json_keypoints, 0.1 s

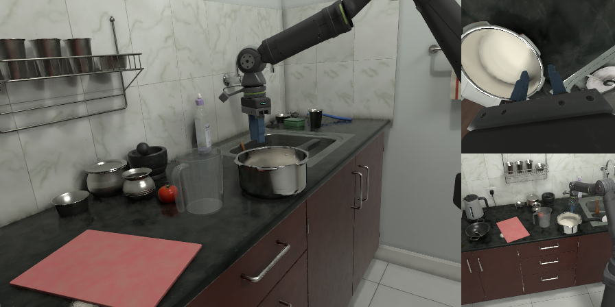R 565 -328 290, 0 3 -100, 20 -98 -3, 40. Camera 769 630 528, -12 -95 -28, -99 15 -8
{"arm": {"points": [565.0, -331.1, 410.2, 558.4, -298.2, 291.1, 570.7, -357.3, 289.4]}}

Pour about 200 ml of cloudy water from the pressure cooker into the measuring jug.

{"arm": {"points": [565.0, -331.1, 404.2, 558.4, -298.2, 285.1, 570.7, -357.3, 283.4]}}
